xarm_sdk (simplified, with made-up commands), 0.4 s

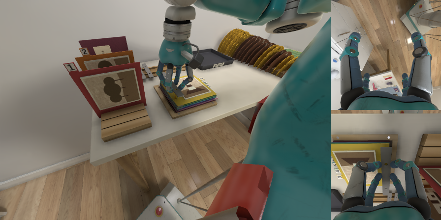R 323 -283 53, 0 0 -100, 92 38 0, 29, tips 0 -21 122, 22 0 122, 0 22 122, -21 0 123. L 344 467 347, 0 1 -100, 0 -100 -1, 126, tips 0 73 123, 73 0 123, 0 -73 123, -73 0 123. Base. Head -45 46. Camera 133 -57 247, 49 -49 -72, -71 -71 0
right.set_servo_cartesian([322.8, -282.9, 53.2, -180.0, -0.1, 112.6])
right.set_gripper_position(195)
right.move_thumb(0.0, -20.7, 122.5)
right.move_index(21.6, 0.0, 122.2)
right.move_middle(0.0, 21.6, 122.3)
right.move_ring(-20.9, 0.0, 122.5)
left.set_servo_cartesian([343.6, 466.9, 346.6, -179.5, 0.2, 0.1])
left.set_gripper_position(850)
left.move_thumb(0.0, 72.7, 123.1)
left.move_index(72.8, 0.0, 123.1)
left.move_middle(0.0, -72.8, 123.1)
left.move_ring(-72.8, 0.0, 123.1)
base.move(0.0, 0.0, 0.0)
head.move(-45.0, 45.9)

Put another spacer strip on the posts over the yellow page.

right.set_servo_cartesian([323.7, -284.0, 46.4, -180.4, -0.2, 113.0])
right.set_gripper_position(95)
right.move_thumb(0.0, -18.6, 121.7)
right.move_index(17.6, 0.0, 121.1)
right.move_middle(0.0, 17.6, 121.2)
right.move_ring(-16.0, 0.0, 120.3)
base.move(0.0, -0.1, 0.0)
head.move(-44.9, 45.9)
